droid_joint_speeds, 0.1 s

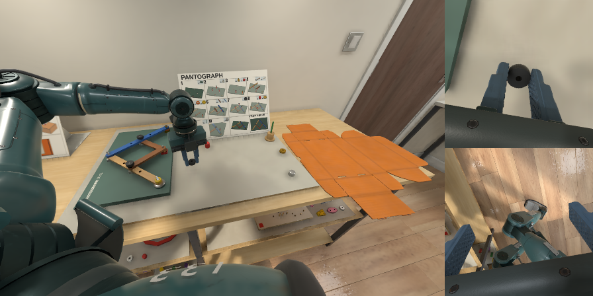R joints 85 109 -74 131 -81 98 -100, 248 -431 112, 0 0 -100, -84 -55 0, 110. L joints 115 62 -119 113 98 -79 95, 414 286 64, 0 0 -100, 74 -68 0, 25. Torso joints 308. Base. Camera 108 34 427, 72 31 -63, 40 -92 0

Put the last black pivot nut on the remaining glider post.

[0.00, 0.00, 0.00, 0.00, 0.00, 0.00, -0.01, 0.00, 0.16, 0.68, -0.02, 0.00, -0.14, -0.34, 0.81, 0.86, 0.000, 0.000, 0.000, 0.00]
